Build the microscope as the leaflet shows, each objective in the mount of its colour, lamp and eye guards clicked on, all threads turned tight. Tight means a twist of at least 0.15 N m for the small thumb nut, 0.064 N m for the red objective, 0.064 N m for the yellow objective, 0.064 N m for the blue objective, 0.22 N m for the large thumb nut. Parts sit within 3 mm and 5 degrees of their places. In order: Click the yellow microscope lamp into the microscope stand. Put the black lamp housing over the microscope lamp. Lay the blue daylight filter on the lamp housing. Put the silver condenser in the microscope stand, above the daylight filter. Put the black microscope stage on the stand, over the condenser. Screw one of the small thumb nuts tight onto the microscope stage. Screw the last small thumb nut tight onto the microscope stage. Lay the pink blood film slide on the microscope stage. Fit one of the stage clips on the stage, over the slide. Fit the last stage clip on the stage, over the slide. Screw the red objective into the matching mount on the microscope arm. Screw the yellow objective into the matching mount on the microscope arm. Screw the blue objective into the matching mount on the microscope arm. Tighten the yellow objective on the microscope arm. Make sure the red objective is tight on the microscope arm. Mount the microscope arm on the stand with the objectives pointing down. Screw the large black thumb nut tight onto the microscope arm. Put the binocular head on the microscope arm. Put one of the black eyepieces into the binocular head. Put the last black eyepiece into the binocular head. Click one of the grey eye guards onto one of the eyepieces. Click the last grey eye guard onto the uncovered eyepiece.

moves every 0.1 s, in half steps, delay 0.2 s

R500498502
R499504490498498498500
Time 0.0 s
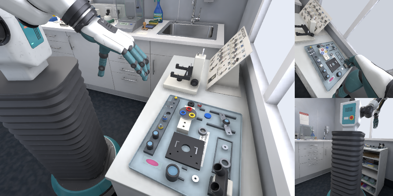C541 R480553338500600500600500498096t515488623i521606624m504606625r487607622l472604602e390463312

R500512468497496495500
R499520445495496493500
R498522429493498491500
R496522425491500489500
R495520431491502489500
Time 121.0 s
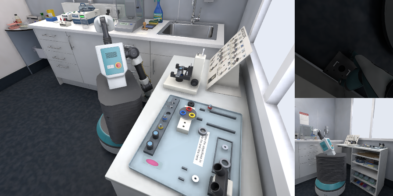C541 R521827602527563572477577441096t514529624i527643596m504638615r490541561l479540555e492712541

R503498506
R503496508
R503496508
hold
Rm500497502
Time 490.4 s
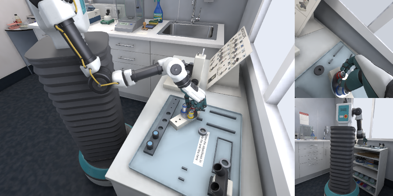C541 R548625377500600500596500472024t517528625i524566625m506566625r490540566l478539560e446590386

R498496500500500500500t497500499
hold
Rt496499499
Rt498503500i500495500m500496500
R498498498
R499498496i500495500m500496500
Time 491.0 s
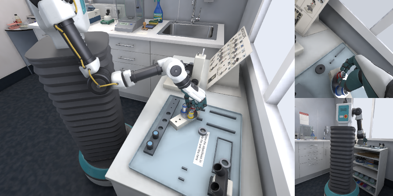C541 R548625377500600500596500473022t517529624i524565625m506566625r490540566l478539560e446590386

R498498498t498498500i500495500m500496500
R498498500500514500500t498498500i500497500m500496500
R498498500500540500500i499500500m500495500
R496498501500558500500t499505499i499497499m500500499l501500499
R497496504500566500500t500512497i498493498m500497498r500500497l501500497
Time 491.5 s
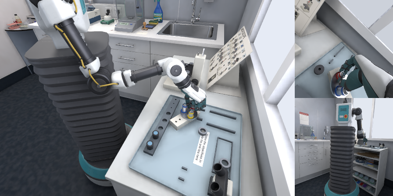C541 R548625377500600500592500462017t516529624i524561626m506559625r490540566l478539560e446590388

R497496504500568500500t501516496i499491497m499495497
R500496502498568500500t502512497r500500497l501500497
R500496500498566502500t504512497i498491497r500500497l501500497
R498496500500568502500t506513496m500495498r500500497
R498494500500552500500t508515496i497491497m500494498r500500497l500500498
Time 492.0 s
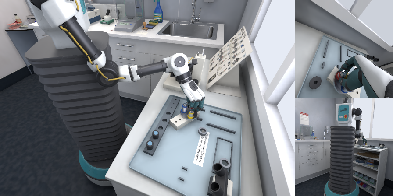C541 R548625377500600500555500417012t511532623i525559625m506559624r490540562l479539556e454587399

R500494502500528500500t509517494i498490496m500495498r500500497l500500498
Rt510518494i498489496l500500498
Rr500501497l500501498
Rt511517495i497488496
Rt508513496i497491497m500497498r500501499
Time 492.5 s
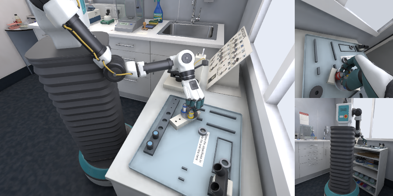C541 R548625377499600500534500406010t510533623i525560625m506557624r490540558l479539553e459584401

Rt503504499i499497499m500499500r500500501
Rt500499500i500501500m500501500r500499501l500499501
Rt500497500i500503500m500503500r500499501
R497494504t500495500i500504500m500505500
R498480502
R498462502t500499500m500502500
R498448500t502500501i500502500m500503501r500500502l501500502
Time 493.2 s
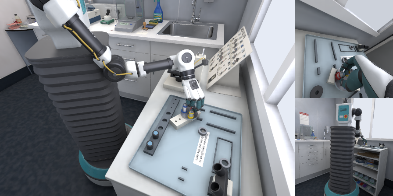C541 R548623377499600500534500406020t510528623i525564626m506562624r491540558l478539553e460584401

R498446502t503500501i499502500m500503501l500500503
R498456502t504499501m500503501r500501505
R498468502l500500502
R498484502m500501500r500500502
Rt501500500r499500502l501500502
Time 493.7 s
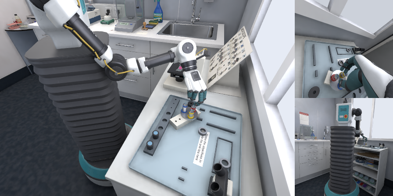C541 R548613377499600500534500406024t514527624i524566626m506565625r491540563l478539556e462583402

R498496502r499500502
Rr500500502l500500502
Rl500500502
Rt500499500i500502500m500501500r500500501
Rt500491502i500511502m500507502r500499505l501499502
Rt500477502i499525502m500520503r499501525l501498514
Rt500467499i498530499m499531501r497526550l499510538
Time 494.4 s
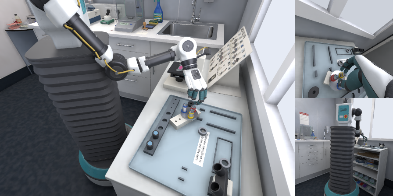C541 R548612377499600500534500406029t514525625i524570626m506568625r490540567l479539560e462583402

Rt501470496i497527496m498531498r497554549l494542546
Rm498521497r498564528l492562529
Rr500537507l494551506
Rt500497500m500504500r501517499l499526494
Rr500507499l500511495
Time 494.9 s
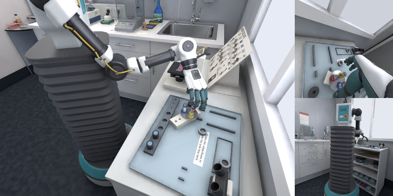C541 R548612377499600500534500406096t515489623i521605624m504605625r487599623l472594607e462583402

Rr500506499
hold
hold
hold
hold
hold
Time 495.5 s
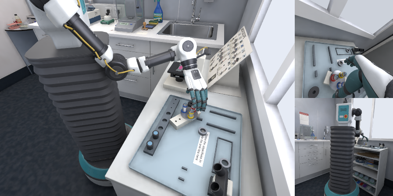C541 R548612377499600500534500406096t515488623i521605624m504607626r488606622l472605602e462583402

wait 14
R488500496500492498500t500503501i500497501m500496500r500497500l500497502
R477502489500482498500
R470504484498476500500r500497500
R470504484498474500500
R475504489500478500500
R483500492500484498500
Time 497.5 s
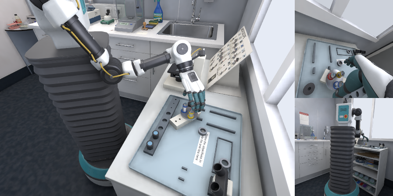C541 R544614374500600499547500412096t515491624i521603625m504603625r488603622l472602604e454587398

hold
hold
R498498502
R498498502
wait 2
R500510502
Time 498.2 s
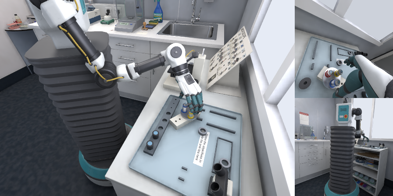C541 R542614373501600500553499415096t515491624i521603625m504603625r488603622l472602604e450588395

R500522502500500502500
R498532502
R498532502
R498536502
R500536502
R498538502
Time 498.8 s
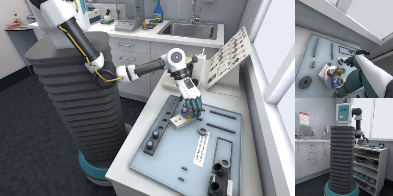C541 R542621372500600500553500415096t515491624i521603625m504603625r488603622l472602604e449589395

R498538502
R498532502
R498522502
R498512502
hold
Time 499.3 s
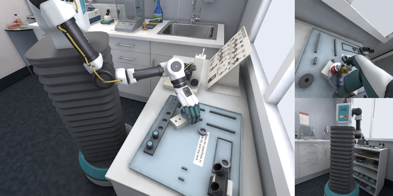C541 R542631372500600500553500415096t515491624i521603625m504603625r488603622l472602604e448589395

hold
Rt500501500
hold
Rt500506500i500494500m500496499r500495500l500496502
Rt500506500m500496499
Rt500506500i500495500m500495500r500495500
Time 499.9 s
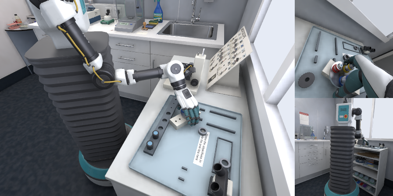C541 R542632373500600500553500415096t515492624i521602625m504603625r488603622l472601604e448589395

Rt500505500i500495500m500494501r500495500l500498501
Rt500506500i500494500m500494500r500495500
Rt500506500i500494500m500495500r500495500l501498501
Rt500506500i500499500m500495500r500495500l501497501
Rt500501500m500495500r500495500l501496502
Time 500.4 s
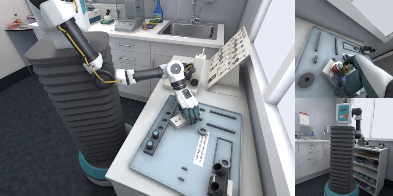C541 R542632372500600500553500415076t515502624i521592625m504594625r488594622l472597606e448589395

Rm500495500r500495500l500497501
Rm500495500r500495500l500492502
R500496502t500501500m499500500
Rt500513500i500493501m500498500l500496501
Rt501525499i500487501m500496500
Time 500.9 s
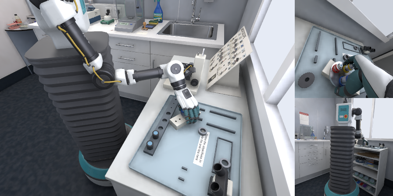C541 R542632372500600500553500415073t515503624i521593625m504588625r488586622l473589609e448589395

Rt502532497i500483500m500492499
hold
Rt502530496i500481500m501491499r500498500l500499500
R500490500500502500500t502529496
R500482502
R502466502
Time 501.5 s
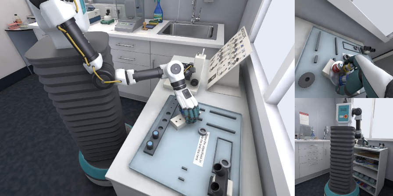C541 R542632373500600500553500415067t515508625i521592625m504587625r488584622l473586609e448589395

R500448502500500498500
R498440502
R496448501
R498464502
Rt503528496i498480499
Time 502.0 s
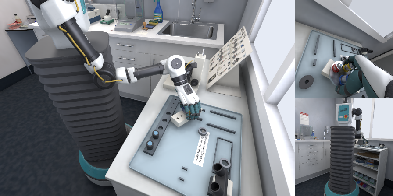C541 R542624373500600500553500415067t515508625i522592625m504587626r488583622l473586609e449589395

hold
hold
R498492500500492500500
R498492498500482500500
R497492492498468500500
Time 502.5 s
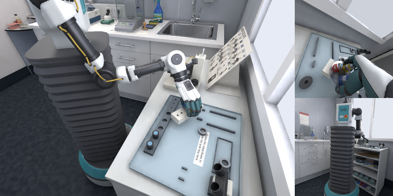C541 R542622373500600500553500415067t515508625i521592625m504586626r488583622l473586609e449589395

R494492485498456500500
R493492477500446500500
R490492466500442500500
R490492456500438500500
R489492450498438500500
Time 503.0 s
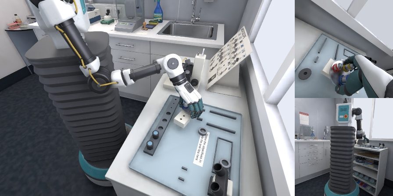C541 R541622368499600500579500439067t516508625i521592625m504586626r488583622l473586609e442590383

R489492446498438498500
R487494444500438498500
R487492446500438500500
R489492450500438500500
R490494456500440500500
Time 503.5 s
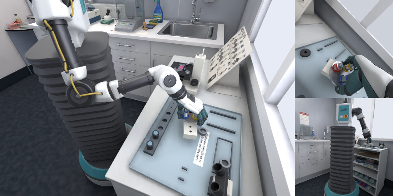C541 R539622355500600499600500490067t516508625i521592625m504586626r488583622l473586609e434581352

R493496465500442500500
R495494475500448500500
R496494485500456500500
R497506494500468500500
R498520498500478500500
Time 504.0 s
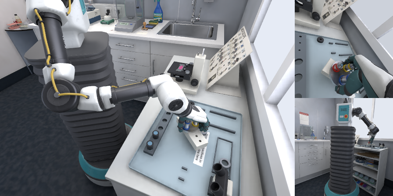C541 R537622345500600498592500540067t516508625i521592625m504586626r488583622l473586609e436569337

R498526500500488500500
R498522502
R497510504
hold
hold
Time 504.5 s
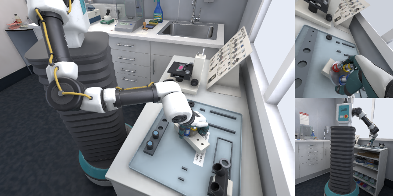C541 R537629344500600499585500552067t516508625i521592625m504586626r488583622l473586609e438570339

hold
hold
R500494502498498498500
R500496502496496497500
R498502502
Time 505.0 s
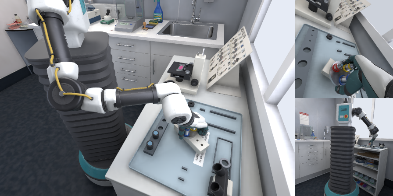C541 R537629344501600498585500552067t516508625i521592625m504586626r488583622l473586609e438571339

R498506502
R498508502
R500506502
R500500502
Ri498480500
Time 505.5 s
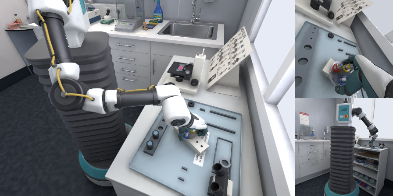C541 R537632344501600497585500553067t516508625i521592625m504586626r488583622l473586609e438572341

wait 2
R498498502t501514499i499490500m501496499
Rt500499500i501500500m500499500
Rt500497500i501502500m500502500r500502500l500501500
Rt500496500i501503500m500504500r500505500l500502500
Rt500489500i500508500m500511500r500515500l500509498
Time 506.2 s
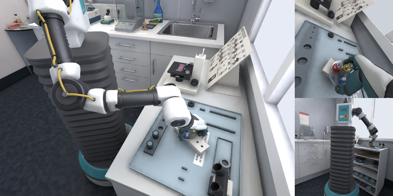C541 R537632344501600497585500553069t516507625i521594625m504587626r488583622l473586609e439572341

Rt500484499i500511499m500518499r500519500l500513495
Rt499488499i500507500m500512500l500512495
R500494502i500501500l500508496
R500474502i500498501
R498448502m500499500
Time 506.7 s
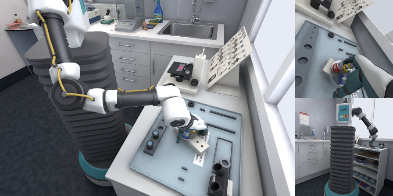C541 R537632344501600497585500553096t515491624i521605624m504604625r488603622l472600605e439572341

R498428502
R498424502
R500438502
R500460500500502498500
R512486487505510491500
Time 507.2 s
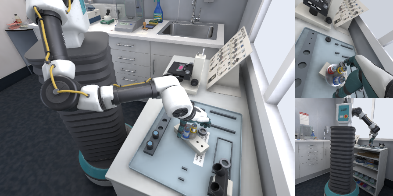C541 R537618344502600497585500553096t515490624i521603625m504603625r488604622l472602603e437564333

R526502473513520480500
R533510466516524474500
R530508470518526472500
R529504478518526470500
R526502483520526468500
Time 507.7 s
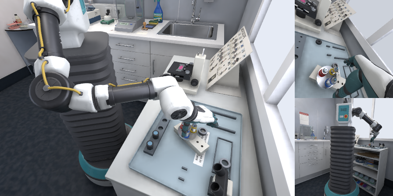C541 R543617339515599504590484541096t515490624i521603625m504603625r488604622l472602603e435562331

R524498487520524468500
R523494491522524469500
R521492495522526469500
R518490498524526469500
R516486500524526469500
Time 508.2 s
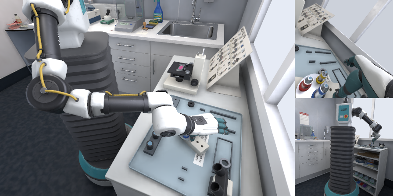C541 R550617335543589516588454515096t515490624i521603625m504603625r488604622l472602603e431566333

R514484502524526471500
R508488503519522476500
R503490505512514485500
R502490500507510491500e497522524
R502490498507510491500e500528532
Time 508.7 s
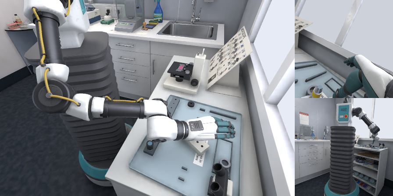C541 R555615334567572520575435487096t515490624i521603625m504603625r488604622l472602603e429571338

R501492508507506491500e499526534
hold
R499492508503502496500
R498492500503504494500e500490488
R498492500505506493500e497482479
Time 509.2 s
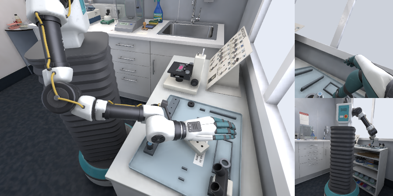C541 R556614334572566521570431480096t515490624i521603625m504603625r488604622l472602603e429576344

R497492504507508495500e497480475
R497492508507508495500e498488486
R499490508507506495500e499498496
R499492506507506495500
R499492506507506493500
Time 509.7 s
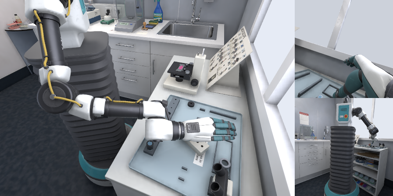C541 R556613334577561519564428472096t515490624i521603625m504603625r488604622l472602603e429573340

R499490504507508493500
R497492504509510491500
R495486503517518482500
R494486503526528475500
R489486505530534472500
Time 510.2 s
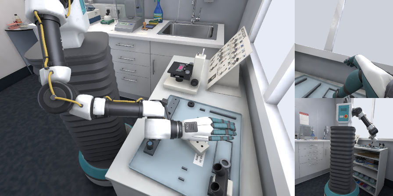C541 R556611334582554518557427462096t515490624i521603625m504603625r488604622l472602603e428576343

R487486504530536472500
R483490506530536472500
R483492506530538472500
R479498509532538474500
R476500511532540476500
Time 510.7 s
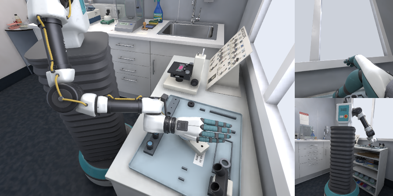C541 R553608334596529502522431431096t515490624i521603625m504603625r488604622l472602603e428584355

R474502515530540476500
R471504518529540478500
R468506524529540480500
R468506528531542482500
R467508534529544482500
